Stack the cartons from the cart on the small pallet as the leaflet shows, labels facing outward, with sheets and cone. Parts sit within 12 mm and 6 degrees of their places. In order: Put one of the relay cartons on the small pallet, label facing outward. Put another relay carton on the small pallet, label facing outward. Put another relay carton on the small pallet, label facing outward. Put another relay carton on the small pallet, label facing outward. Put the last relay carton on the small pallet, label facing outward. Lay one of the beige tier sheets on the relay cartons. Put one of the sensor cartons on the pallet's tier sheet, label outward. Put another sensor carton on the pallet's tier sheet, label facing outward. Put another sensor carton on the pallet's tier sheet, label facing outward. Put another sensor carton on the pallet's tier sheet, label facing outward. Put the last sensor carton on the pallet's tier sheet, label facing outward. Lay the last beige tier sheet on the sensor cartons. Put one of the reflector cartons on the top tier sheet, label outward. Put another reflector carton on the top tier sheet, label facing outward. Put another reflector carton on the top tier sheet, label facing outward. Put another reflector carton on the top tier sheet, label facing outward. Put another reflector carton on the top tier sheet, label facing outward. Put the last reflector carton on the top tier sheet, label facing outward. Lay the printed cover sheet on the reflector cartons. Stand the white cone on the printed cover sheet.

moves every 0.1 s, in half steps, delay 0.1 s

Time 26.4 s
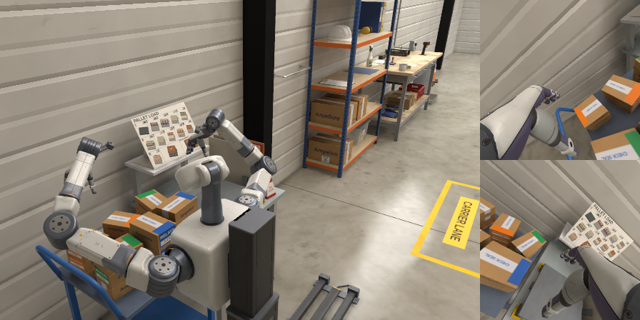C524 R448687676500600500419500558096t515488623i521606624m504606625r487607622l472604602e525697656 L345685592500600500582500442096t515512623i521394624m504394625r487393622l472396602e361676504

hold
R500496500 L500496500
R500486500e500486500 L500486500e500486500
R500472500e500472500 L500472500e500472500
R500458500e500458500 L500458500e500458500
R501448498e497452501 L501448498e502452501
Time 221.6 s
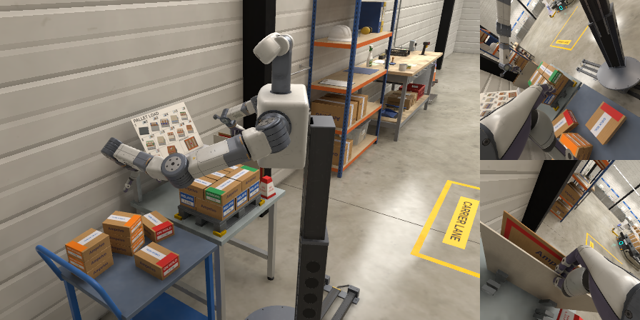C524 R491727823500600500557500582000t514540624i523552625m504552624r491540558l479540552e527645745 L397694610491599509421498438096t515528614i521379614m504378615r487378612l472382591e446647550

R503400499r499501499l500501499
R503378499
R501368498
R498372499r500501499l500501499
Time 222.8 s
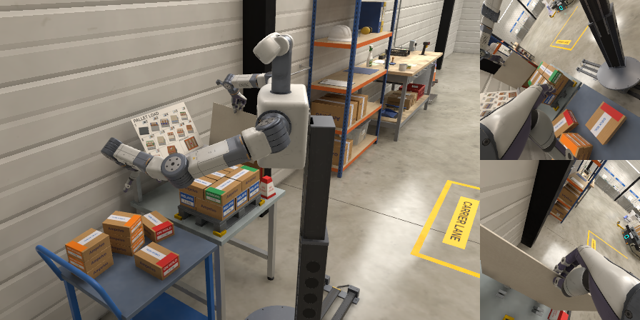C524 R492680828486599500561509579000t515540624i524551625m504552624r490542556l478542551e543617751 L397694610491599509421499438096t515528614i521379614m504378615r487378612l472382591e446647550

R533478542505512550500
R539478536505512550500t503532484i494482491r500501500e547448489
R543480529505512550500
R548482520505514550500
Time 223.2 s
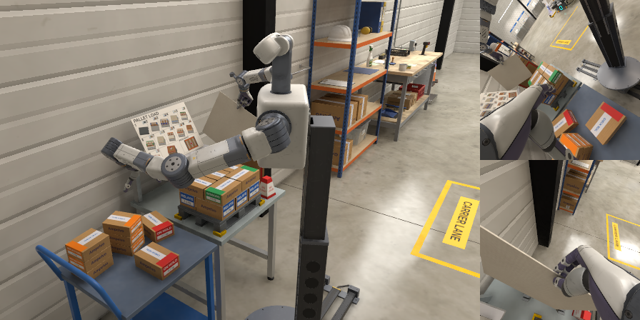C524 R498675836455589505561527575000t515540624i525551625m504552624r490542556l478542551e551607749 L397694610491599509421499438096t515528614i521379614m504378615r487378612l472382591e446647550

R553484509505514550500
R555488494503516549500
R555492475500520547500
R553500448494524544500
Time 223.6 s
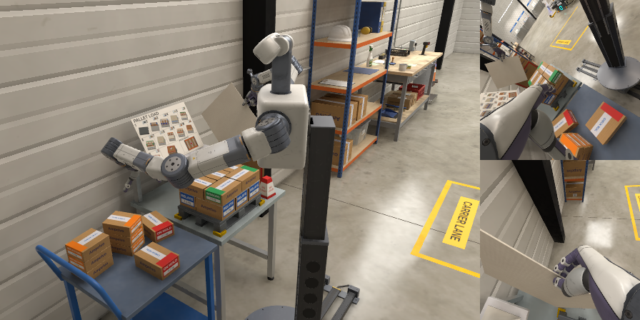C524 R507672837429569513556545569000t514539624i525551625m504552624r490543556l478542550e562599745 L397694610491599509421499438096t515528614i521379614m504378615r487378612l472382591e446647550

R549508417489528540500
R538518389485530536500
R526526373481530531500
R512534366477528526500
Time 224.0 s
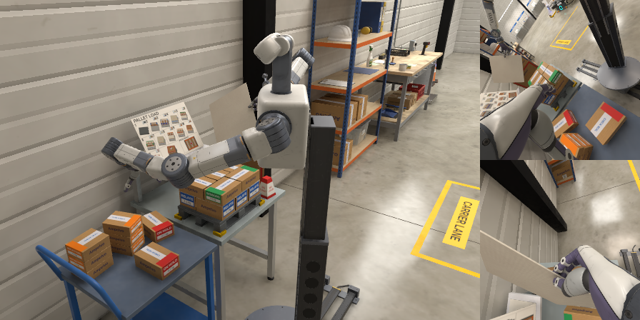C524 R516674821417550525554564554000t514539624i525550625m504552624r490543556l478542550e575589737 L397694610491599509421498438096t515528614i521379614m504378615r487378612l472382591e446647550

R502542367476526523500
R493550369477524521500t504533483i494482490
R490556372479522522500e446474507
R483562375483520525500e465504516
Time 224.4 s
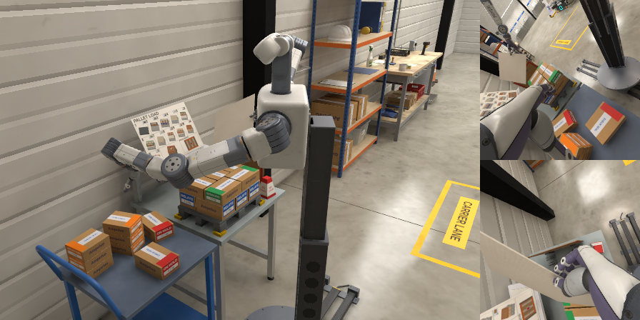C524 R516681795415541534551579534000t514539624i524550625m504552624r490543556l478542550e566574733 L397694610491599509421499438096t515528614i521379614m504378615r487378612l472382591e446647550

R482570376484520526500e476532528
R481574382487520525500
R477578385489518526500
R473582387490516527500
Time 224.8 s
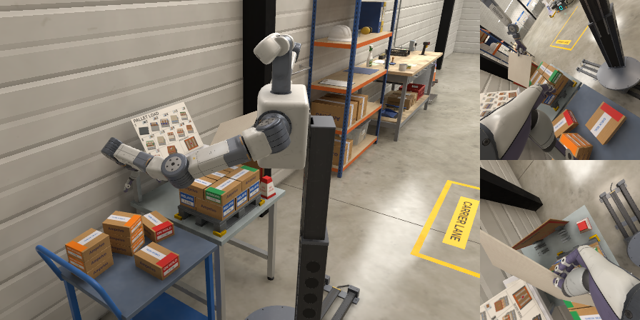C524 R513695771414530543540590519000t514539624i523551625m504552624r490543556l478542550e559578738 L397694610491599509421498438096t515528614i521379614m504378615r487378612l472382591e446647550

R472584389492516528500
R474584390492516528500
R478584388493514526500
R480580387495512527500
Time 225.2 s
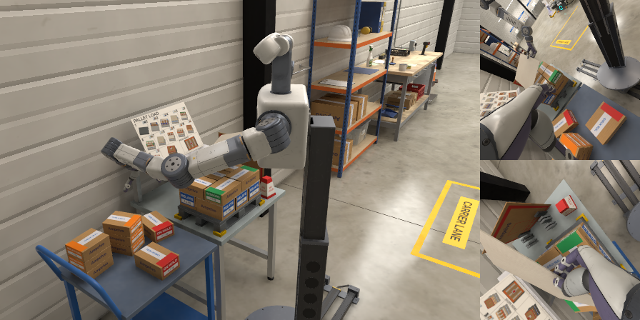C524 R507711750415517550525596510000t514539624i523551625m504552624r490543556l478542550e555601748 L397694610491599509421498438096t515528614i521379614m504378615r487378612l472382591e446647550

R482578384495512527500
R489572385495510527500
R496566385496508526500
R500554397495504523500
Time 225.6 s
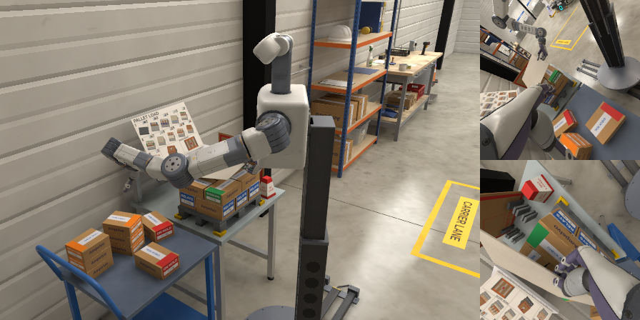C524 R504725727417503556507600505000t514539624i523551625m504552624r490543556l478542550e544634749 L397694610491599509421498438096t515528614i521379614m504378615r487378612l472382591e446647550

R503538419496502518500
R502522447497502512500
R501510475
hold
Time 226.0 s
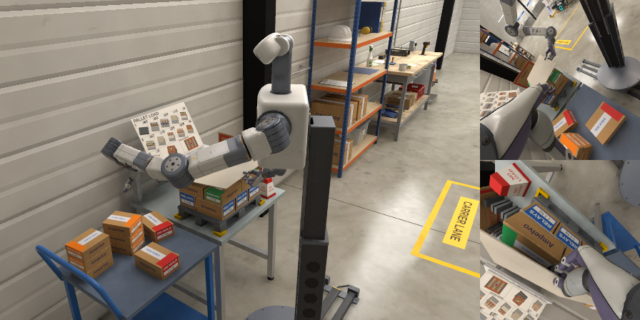C524 R505732713419496558496600502000t514539624i523551625m504552624r490543556l478542550e539655742 L397694610491599509421498438096t515528614i521379614m504378615r487378612l472382591e446647550

hold
R501514503501500506500e491514492
R502528501503500511500
R500540500505500515500
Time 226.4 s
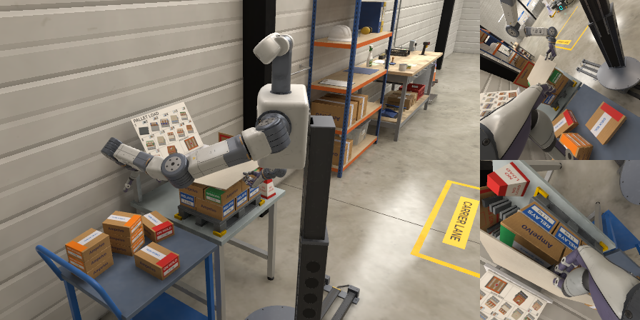C524 R505734713419494558494600503000t514539624i523551625m504552624r490543556l478542550e539657741 L397694610491599509421498438096t515528614i521379614m504378615r487378612l472382591e446647550

R499542502505500515500
R499538502504500512500
R502532501503500507500
R503526499501500503500
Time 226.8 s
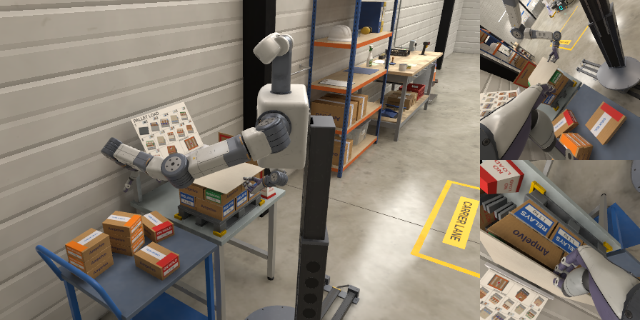C524 R505741713420485558485599506000t514539624i523551625m504552624r490543556l478542550e538665736 L397694610491599509421498438096t515528614i521379614m504378615r487378612l472382591e446647550

R503522499t503526488i497486493m501489494
R500514500t501509497i499495498m501496498
Rt500499500i500501500m500501500
Rt499497500i498503500m499503500
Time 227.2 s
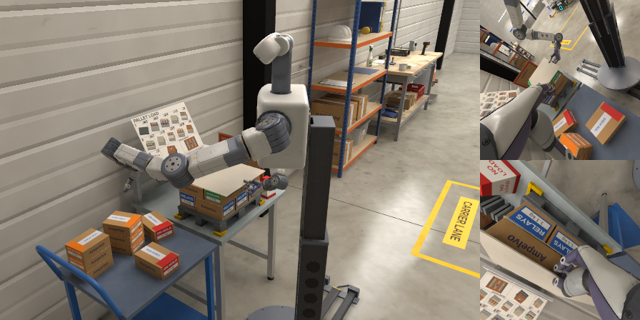C524 R505745713420484557484599506000t515538624i525551625m505552624r490543556l478542550e538668734 L397694610491599509421498438096t515528614i521379614m504378615r487378612l472382591e446647550

Rt499496499i500505500m499505500
Rt500494500i500512501m500509501r500499502l500499503
Ri500509501m501507501r500498506
Rt501498500r500499504l501498506
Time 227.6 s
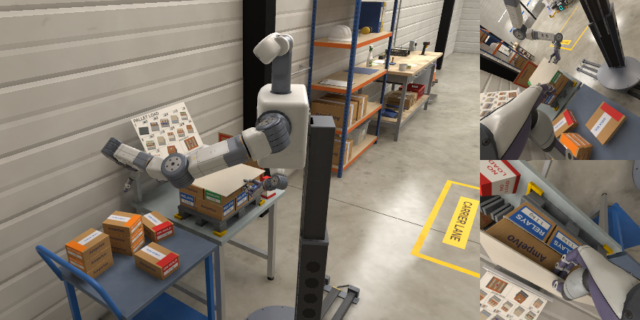C524 R505745713420484558485599506012t514532624i524559625m504559625r490542557l478541552e538668734 L397694610491599509421498438096t515528614i521379614m504378615r487378612l472382591e446647550

R502500497t501500500m502502500r500499503l500499503
R516500489r500500502
R530500478l500500502
R532498478499500497500r500500502
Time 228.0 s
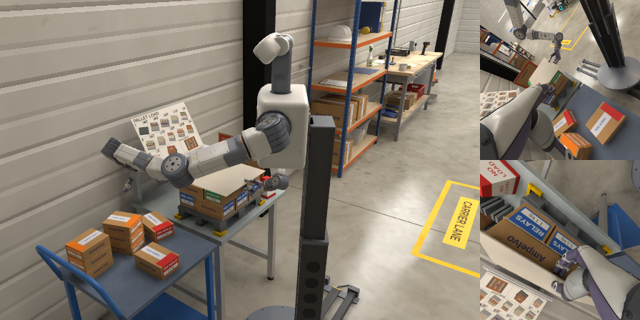C524 R507745712420484557485599506016t515531624i524562626m506562625r490541562l478540556e539668734 L397694610491599509421499438096t515528614i521379614m504378615r487378612l472382591e446647550

R525496482499500494500r500500502e519500500
R512490491493500489500r500500502l500500502
R504486498490500482500r500500502
R499482502485498474500
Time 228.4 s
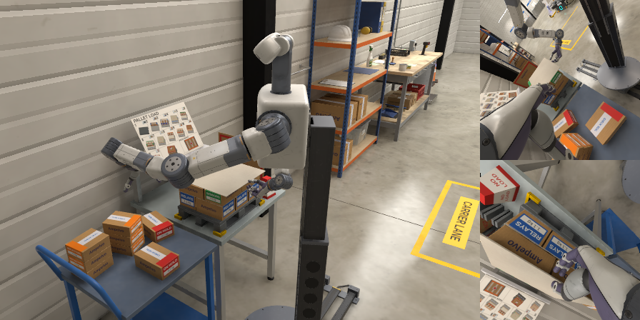C524 R511744709419490558490599503016t515531624i524562626m506562625r490541564l478540558e542668734 L397694610491599509421499438096t515528614i521379614m504378615r487378612l472382591e446647550

R499482502484498469500r500499501l501500501
R500480500485500472500r500499501
R498484499489500477500
R490490505492500486500
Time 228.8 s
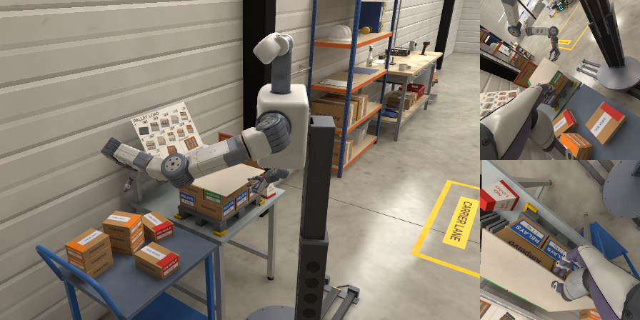C524 R511741709419512557509599492016t515531624i524562626m506562625r490540566l479540559e541659740 L397694610491599509421498438096t515528614i521379614m504378615r487378612l472382591e446647550

R483494513
R475498518499500497500
R471500520
R469500523
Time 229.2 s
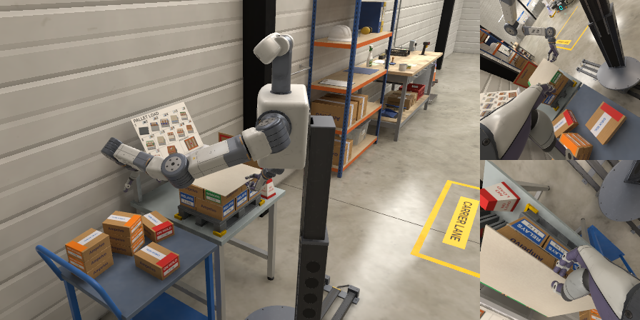C524 R507740711420517557514598490016t515531624i524562626m506562625r490540566l479540560e541653743 L397694610491599509421498438096t515528614i521379614m504378615r487378612l472382591e446647550

R471500520
R483500513
hold
R499500502
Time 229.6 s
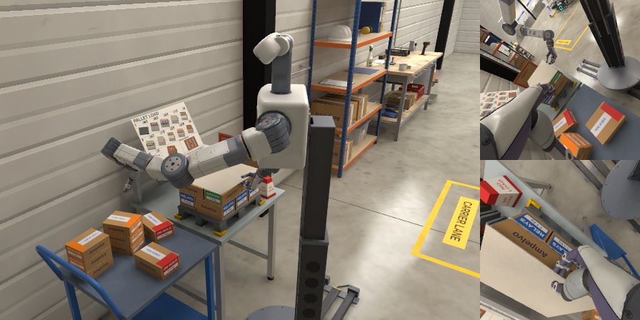C524 R503740714420517557514598490016t515531624i524562626m506562625r490540566l479540560e540651744 L397694610491599509421498438096t515528614i521379614m504378615r487378612l472382591e446647550

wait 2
R516494489
R532486478
R536472475e504498500
R525456482
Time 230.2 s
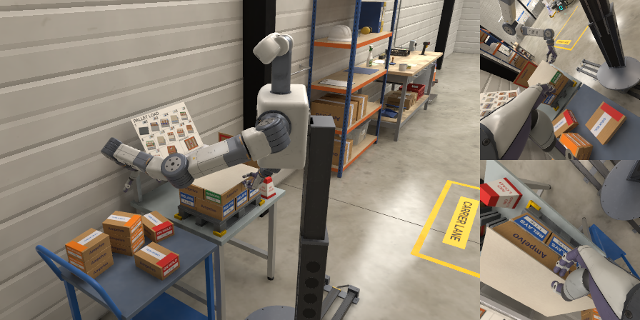C524 R506739712420518557515598490016t515531624i524562626m506562625r490540566l479540560e541651744 L397694610491599509421499438096t515528614i521379614m504378615r487378612l472382591e446647550

R512444491
R504446498
R499464502
R498484499
